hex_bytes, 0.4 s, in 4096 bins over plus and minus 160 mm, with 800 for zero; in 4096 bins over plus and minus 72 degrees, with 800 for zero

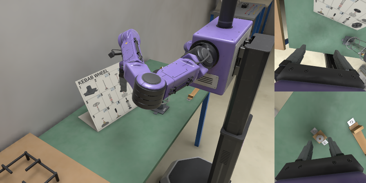R 372 810 1497, 0 100 -1, 45 -1 -89, 52. L -34 538 890, 0 100 0, 56 0 83, 94. Base. Camera 865, 0 55 84, 100 0 0

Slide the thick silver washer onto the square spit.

8077FB8F480F806800721800800800800800800000800800800
